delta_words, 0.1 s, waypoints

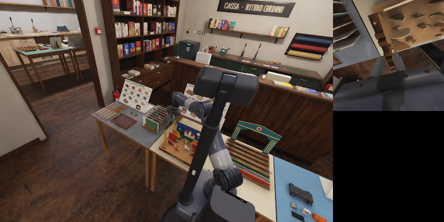R 106 744 903, -11 98 -18, 85 0 -53, 30. Base. Camera 972, 5 58 81, 100 -9 0

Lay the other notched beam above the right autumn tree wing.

R right 10 up 20 near 10 tipaway 0 B500500500
